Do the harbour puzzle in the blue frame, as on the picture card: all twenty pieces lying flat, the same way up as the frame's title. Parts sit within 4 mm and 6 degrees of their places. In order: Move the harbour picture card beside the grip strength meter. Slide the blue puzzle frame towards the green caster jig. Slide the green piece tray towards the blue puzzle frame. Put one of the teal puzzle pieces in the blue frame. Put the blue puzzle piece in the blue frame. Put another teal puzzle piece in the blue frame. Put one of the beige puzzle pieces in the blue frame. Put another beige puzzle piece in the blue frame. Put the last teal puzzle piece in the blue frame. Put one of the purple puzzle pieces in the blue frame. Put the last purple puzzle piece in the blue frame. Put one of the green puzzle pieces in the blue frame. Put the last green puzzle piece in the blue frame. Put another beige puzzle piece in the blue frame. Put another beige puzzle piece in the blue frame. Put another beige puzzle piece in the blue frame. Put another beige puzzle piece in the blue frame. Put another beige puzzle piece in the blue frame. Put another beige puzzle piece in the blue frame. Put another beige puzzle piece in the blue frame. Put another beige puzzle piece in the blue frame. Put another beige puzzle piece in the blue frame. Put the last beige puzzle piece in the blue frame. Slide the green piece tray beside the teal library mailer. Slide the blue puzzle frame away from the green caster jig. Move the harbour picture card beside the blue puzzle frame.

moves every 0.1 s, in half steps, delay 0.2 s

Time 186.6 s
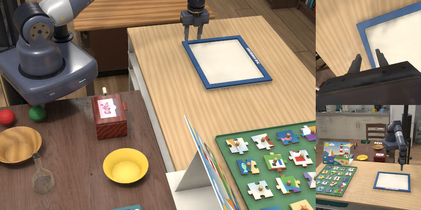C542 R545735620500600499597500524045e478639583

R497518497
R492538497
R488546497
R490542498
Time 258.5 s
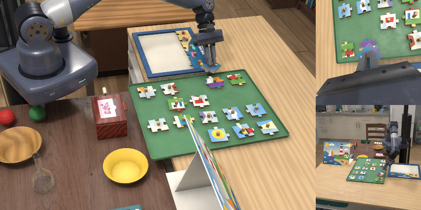C542 R559735577517586451406500467011e482640575

R424514554501558502500
R435518547501550502500
R452522535501538502500
R472520521503522501500
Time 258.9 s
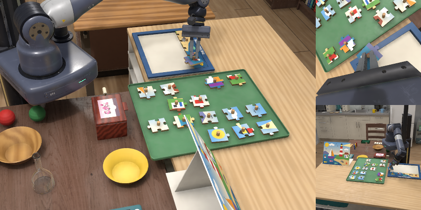C542 R543738589494585448401500512011e480646583

R483514510503512501500
R491506504500506500500
R496504502
hold
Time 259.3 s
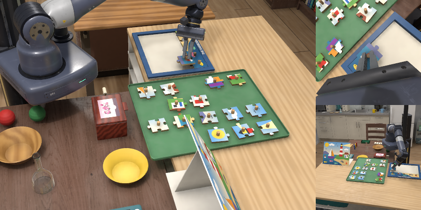C542 R537742593486586450404500527011e480651586

hold
R497498499
hold
R499504498
R498518496
R498522495500502500500
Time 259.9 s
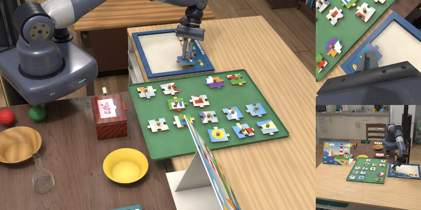C542 R537742594486586450404500527011e480651586

R498516496
R499510498
R499508498
R499508498
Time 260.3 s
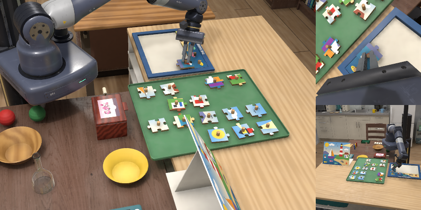C542 R537746593485585450404500528011e481654586

R499510498
R499508498
hold
hold
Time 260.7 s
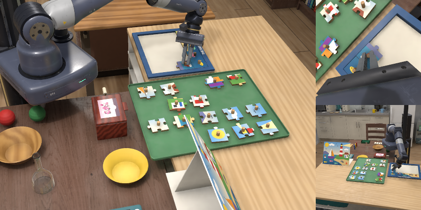C542 R537748593485585450404500528011e482656586

R500502500502500499519
hold
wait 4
R497500499
hold
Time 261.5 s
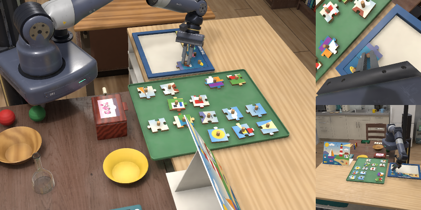C542 R537749593485586451404500528021e482656586

R499490498
R499476498
R502462495502500499500
R508458488505500498500
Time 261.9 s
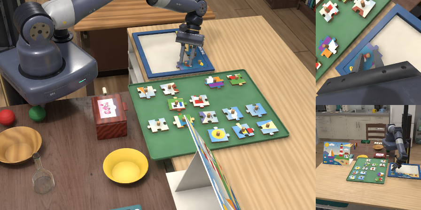C542 R537747593485586451404500528030e481654586

R519464478512502497500
R532476468518504496500
R545488458525506493500
R558494448533506490500
